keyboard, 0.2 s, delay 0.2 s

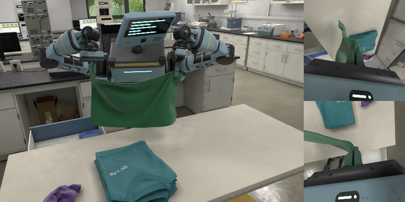R -306 322 1160, 1 94 -35, -90 -14 -41, 3. L 112 330 1163, -16 93 -33, 7 -33 -94, 3. Base. Camera 1516, -1 37 93, 100 3 0

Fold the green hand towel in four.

R> x1 L> x1 B -11 29 2.8
